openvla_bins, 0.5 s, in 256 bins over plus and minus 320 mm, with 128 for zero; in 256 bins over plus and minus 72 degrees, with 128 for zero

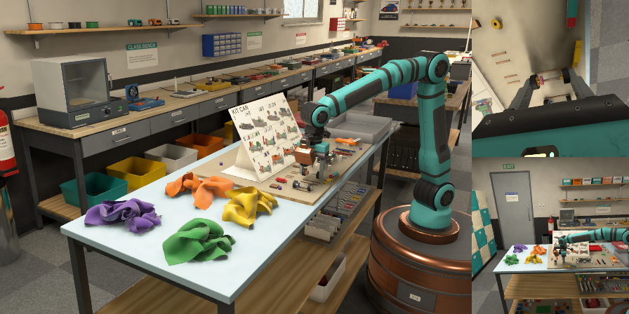R 283 58 1530, 0 94 34, 85 18 -50, 67. Base. Camera 618, 0 -94 -33

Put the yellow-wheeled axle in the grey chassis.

145 110 160 128 128 128 132 128 128 128
